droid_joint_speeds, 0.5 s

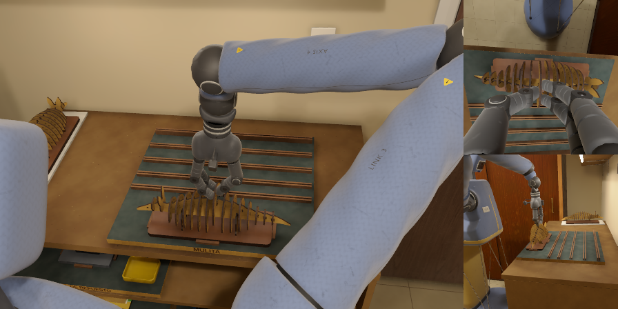R joints 129 38 -114 128 -68 25 89, 587 -131 159, 0 8 -100, 0 100 8, 0, tips 0 -12 175, 15 8 178, -15 8 178. Torso joints 584. Base. Camera -147 -307 905, 75 14 -65, 14 -99 -4

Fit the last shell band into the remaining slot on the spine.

[-0.03, 0.00, -0.01, 0.00, 0.01, -0.04, 0.00, 1.00, 0.000, 0.000, 0.000, 0.000, 0.000, 0.000, 0.000, 0.000, 0.000, 0.000, 0.000, 0.000, 0.000]
